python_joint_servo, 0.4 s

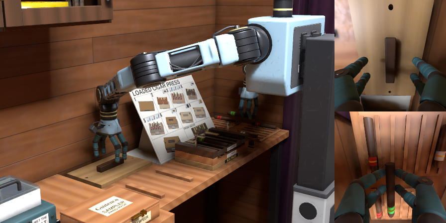R joints 75 84 -106 98 83 -59 -73, 388 -462 63, 1 0 -100, 1 100 0, 15, tips 19 -15 131, 19 16 131, -19 16 131, -19 -15 131. L joints 74 40 -99 65 -94 67 26, 552 293 57, -1 0 -100, 100 -1 -1, 85, tips 19 51 131, 19 -51 131, -19 -50 131, -19 51 131. Torso joints 863. Base. Camera -542 1417 617, 58 -78 -25, -80 -60 -1
right.servo_j([1.302, 1.457, -1.846, 1.704, 1.445, -1.026, -1.274])
right.gripper.move(0.015)
right.move_thumb(0.019, -0.015, 0.131)
right.move_index(0.019, 0.016, 0.131)
right.move_middle(-0.019, 0.016, 0.131)
right.move_ring(-0.019, -0.015, 0.131)
left.servo_j([1.288, 0.705, -1.726, 1.138, -1.633, 1.178, 0.456])
left.gripper.move(0.085)
left.move_thumb(0.019, 0.051, 0.131)
left.move_index(0.019, -0.051, 0.131)
left.move_middle(-0.019, -0.050, 0.131)
left.move_ring(-0.019, 0.051, 0.131)
torso.move(0.863)
base.move(0.000, 0.000, 0.000)

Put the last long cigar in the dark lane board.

right.servo_j([1.286, 1.647, -1.812, 2.175, 1.268, -1.128, -0.970])
right.gripper.move(0.000)
right.move_thumb(0.019, -0.011, 0.129)
right.move_index(0.019, 0.009, 0.128)
right.move_middle(-0.019, 0.010, 0.129)
right.move_ring(-0.019, -0.008, 0.128)
left.servo_j([1.287, 0.700, -1.725, 1.127, -1.632, 1.178, 0.452])
left.gripper.move(0.086)
left.move_middle(-0.019, -0.051, 0.131)
